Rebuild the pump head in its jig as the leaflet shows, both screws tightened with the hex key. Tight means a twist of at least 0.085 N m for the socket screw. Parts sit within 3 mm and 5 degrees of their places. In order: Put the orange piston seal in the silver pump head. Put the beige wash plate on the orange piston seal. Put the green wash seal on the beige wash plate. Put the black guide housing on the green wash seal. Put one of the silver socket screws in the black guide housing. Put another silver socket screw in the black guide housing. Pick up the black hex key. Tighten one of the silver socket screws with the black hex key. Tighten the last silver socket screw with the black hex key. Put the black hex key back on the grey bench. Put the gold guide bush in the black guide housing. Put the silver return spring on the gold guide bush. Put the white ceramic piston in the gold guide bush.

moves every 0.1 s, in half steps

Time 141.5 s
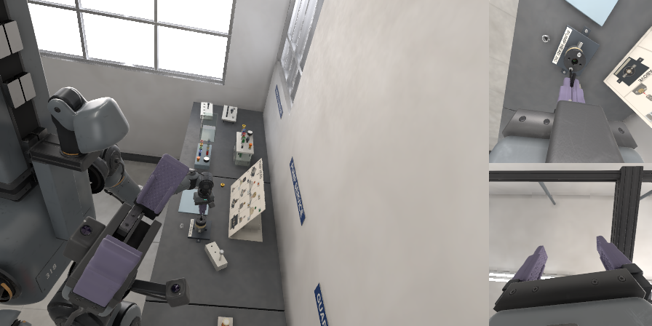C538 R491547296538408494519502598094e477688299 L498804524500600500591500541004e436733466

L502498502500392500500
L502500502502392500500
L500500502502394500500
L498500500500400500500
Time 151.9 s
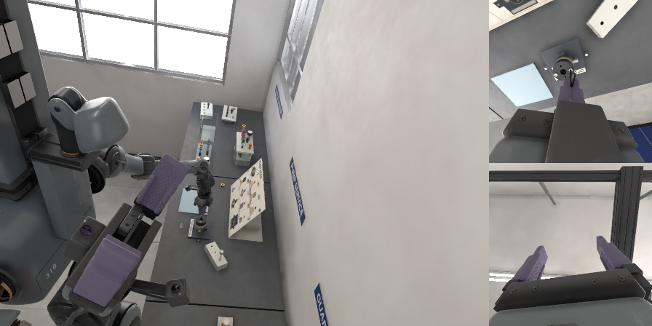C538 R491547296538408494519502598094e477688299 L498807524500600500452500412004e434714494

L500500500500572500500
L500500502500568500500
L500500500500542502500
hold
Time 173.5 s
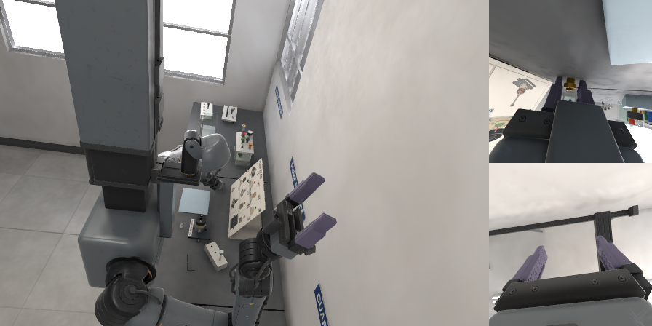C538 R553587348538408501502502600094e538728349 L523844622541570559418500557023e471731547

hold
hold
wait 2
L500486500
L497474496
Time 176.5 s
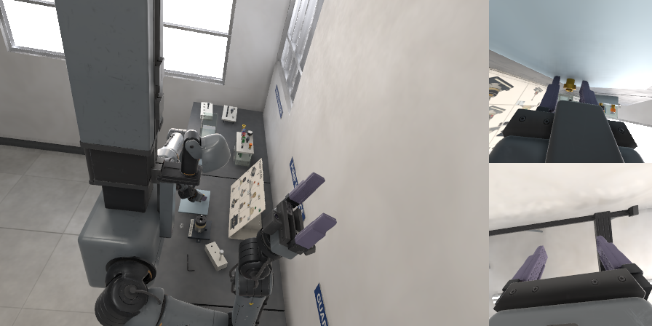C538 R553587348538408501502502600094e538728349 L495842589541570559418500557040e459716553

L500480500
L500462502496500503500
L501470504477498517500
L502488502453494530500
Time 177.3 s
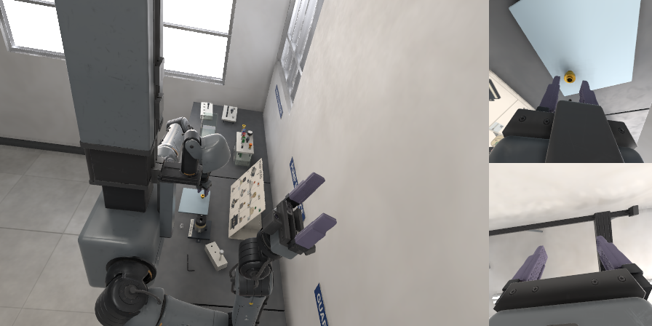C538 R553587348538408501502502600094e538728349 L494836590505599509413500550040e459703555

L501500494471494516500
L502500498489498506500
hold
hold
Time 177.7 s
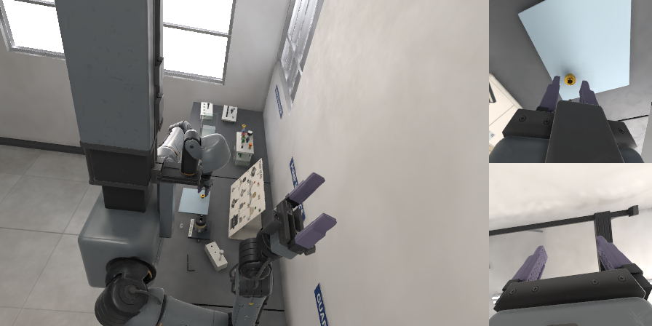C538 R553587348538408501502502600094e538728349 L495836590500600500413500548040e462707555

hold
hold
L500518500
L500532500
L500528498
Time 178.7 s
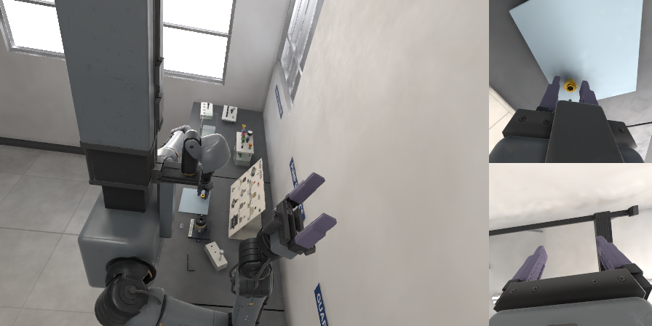C538 R553587348538408501502502600094e538728349 L495842589500600500413500549040e464712554

hold
hold
hold
hold
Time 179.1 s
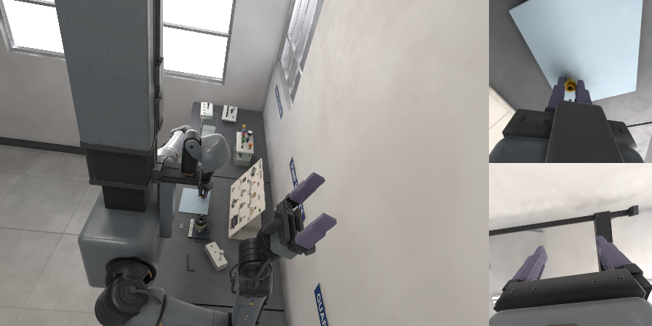C538 R553587348538408501502502600094e538728349 L495842589500600500413500548023e464712554

hold
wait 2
L500486500
L499470496500498500500
L500454471500488500500
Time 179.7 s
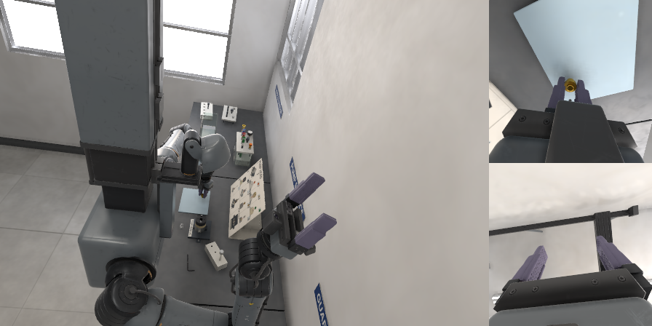C538 R553587348538408501502502600094e538728349 L495839589500600500412500548023e463709554

L502444440500478500500
L506440417500472500500
L507442403498468500500
L505446397498466500500e463452499
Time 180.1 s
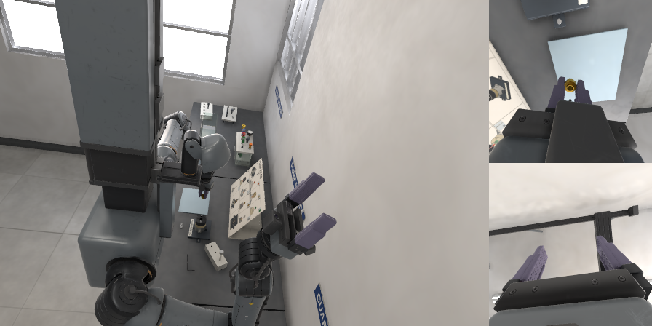C538 R553587348538408501502502600094e538728349 L496826572500600501404500529023e455695556

L505452393498466500500
L506458389498466500500
L505464387498466500500
L505478387498466500500
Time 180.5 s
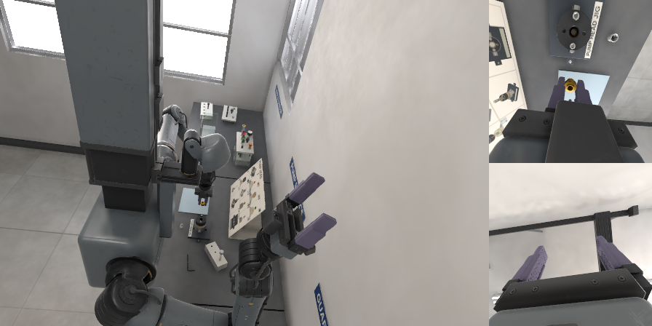C538 R553587348538408501502502600094e538728349 L497816548500600500400500503023e450689555

L504496391500468500500
L504520420500474500500
L503538454498480500500
L503528483
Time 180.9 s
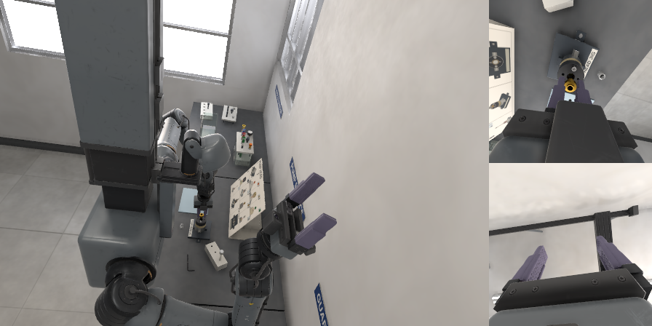C538 R553587348538408501502502600094e538728349 L498818530500600500401500484023e454694556

L501510496500496500500
hold
L498500500
hold
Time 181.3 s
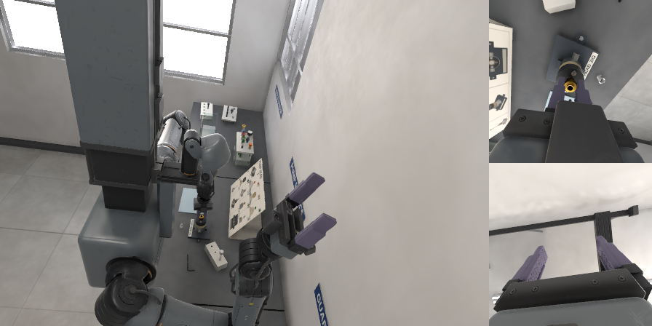C538 R553587348538408501502502600094e538728349 L498821529500600500402500481023e455695556

L500502502
L500504502
L500508500
L500510500
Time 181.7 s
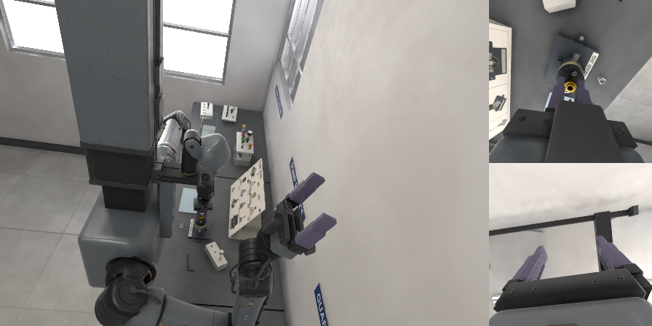C538 R553587348538408501502502600094e538728349 L498822529500600500402500481023e456696556

L498508500
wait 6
L498498500
hold
hold
L498500500
hold
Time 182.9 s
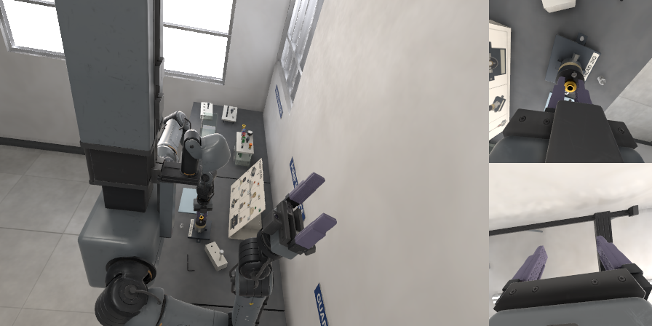C538 R553587348538408501502502600094e538728349 L498823529500600500402500481023e456696556

L498504500
L498508500
L498508500
L498506500
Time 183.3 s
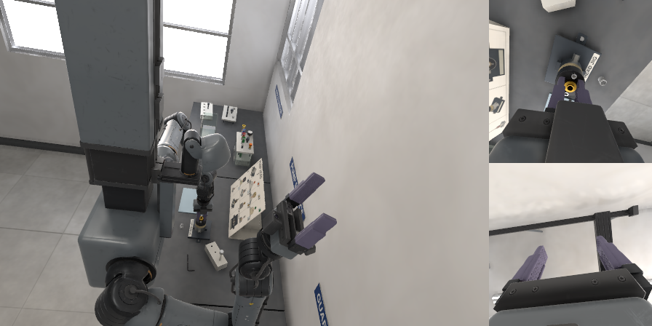C538 R553587348538408501502502600094e538728349 L498824529500600500402500481023e456697556

hold
hold
L498502500500500500511
hold
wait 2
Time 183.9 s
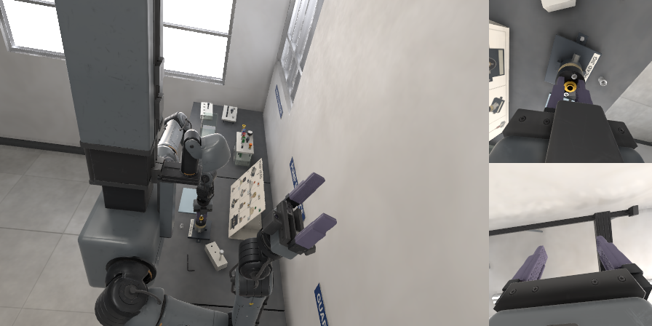C538 R553587348538408501502502600094e538728349 L498824530500600500402500481032e456697556

hold
hold
L496498499
L496484499
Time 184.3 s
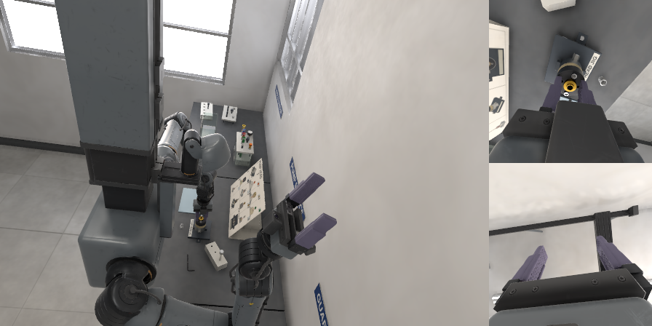C538 R553587348538408501502502600094e538728349 L497824529500600500402500481034e456697556

L498466500500496500500
L478456500500478500500
L449460500500456500500
L425496501500442500500
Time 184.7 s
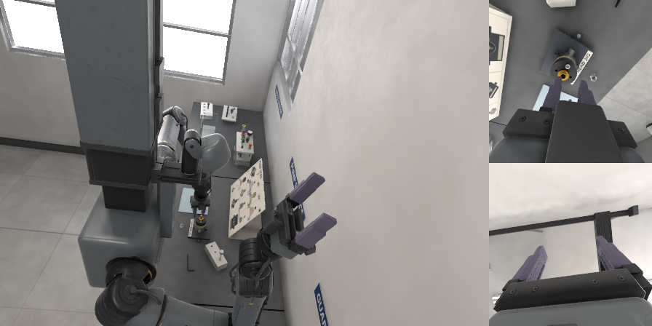C538 R553587348538408501502502600094e538728349 L492816529500600500407500464034e450689555

L414536499500436500500
L422568498500434500500
L439584500500434500500
L463578499500446500500
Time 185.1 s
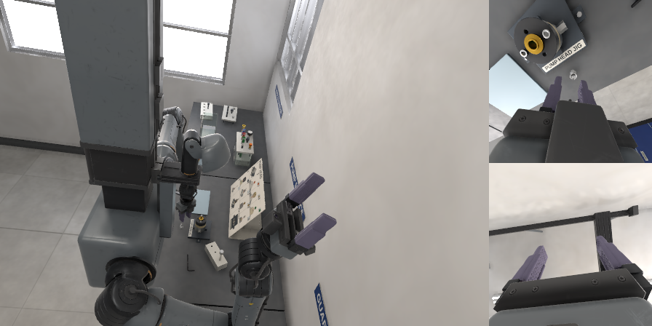C538 R553587348539408501502502600094e538728349 L475829529500600500436500423034e451692555

L484560499500462500500
L496534501500478500500
L498510500
hold
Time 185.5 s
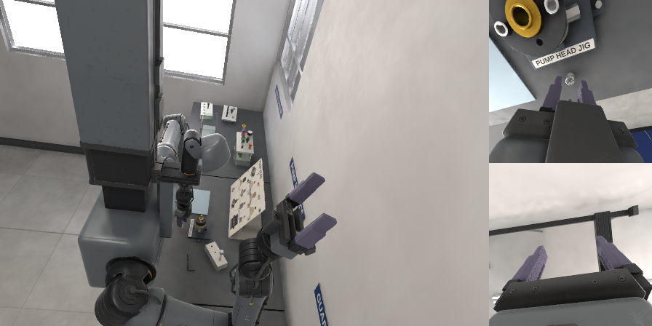C538 R553587348538408501502502600094e538728349 L473838529500600500452500412034e454698556

hold
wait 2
L502500500
hold
L502500500
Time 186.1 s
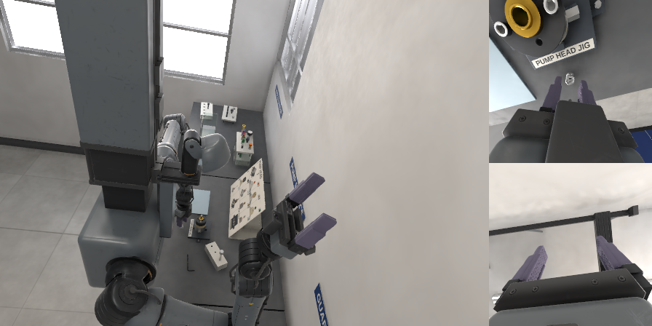C538 R553587348538408501502502600094e538728349 L473837529500600500452500412034e454698556

hold
hold
L500522500
L500542500
L500536498
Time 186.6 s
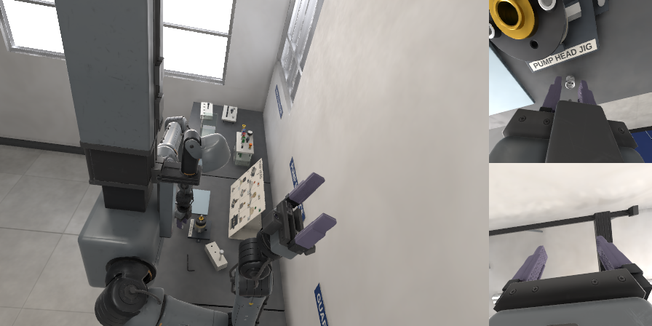C538 R553587348538408501502502600094e538728349 L473842529500600500452500412034e456703555

L500518500
L498506500
hold
L500500500
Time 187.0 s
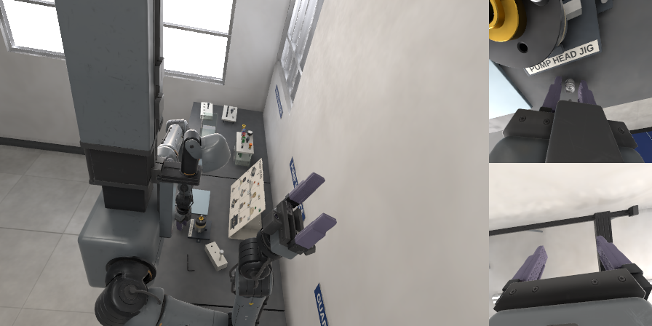C538 R553587348538408501502502600094e538728349 L473845529500600500452500412034e457705555

L500500500500500498466
hold
hold
hold
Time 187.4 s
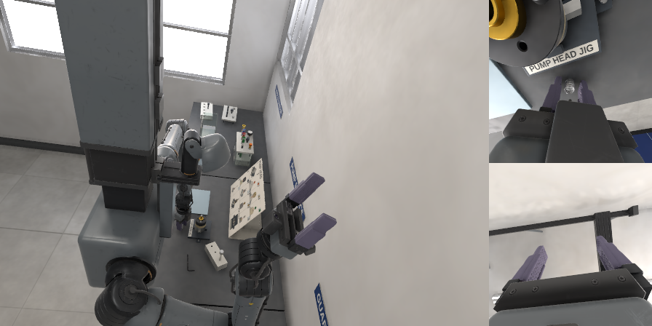C538 R553587348539408501502502600094e538728349 L473845529501600500452500412030e457705555

hold
hold
hold
hold
L500486500
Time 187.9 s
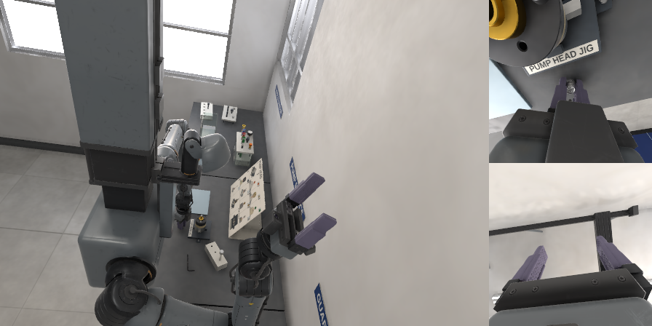C538 R553587348538408501502502600094e538728349 L473845529501600500452500412017e457705555

L502468502500496500500
L518444500500478500500
L537424501500456500500
L553412501500442500500e467448499
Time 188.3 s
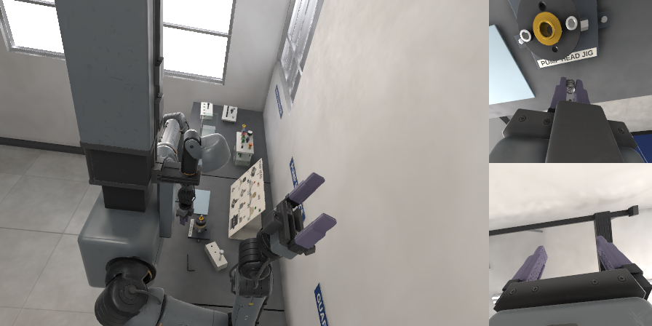C538 R553587348538408501502502600094e538728349 L477833529501600500468501405017e453695556

L563408499498436500500e462458495
L577414498498432500500e477474497
L580432500500434502500
L564480501500446502500
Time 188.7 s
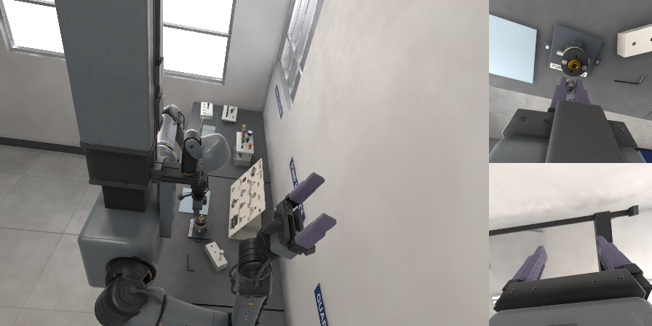C538 R553587348538408501502502600094e538728349 L493814529501600500518500402017e448689555

L538526498500460500500
L516530499500478498500
hold
hold
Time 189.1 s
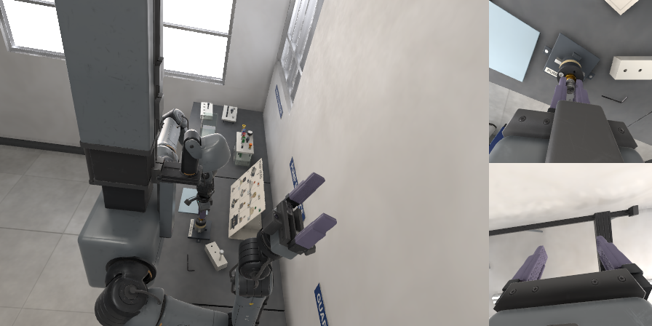C538 R553587348538408501502502600094e538728349 L498818529501600500536500407017e453694555

hold
L500502498
L500506500
L502508502
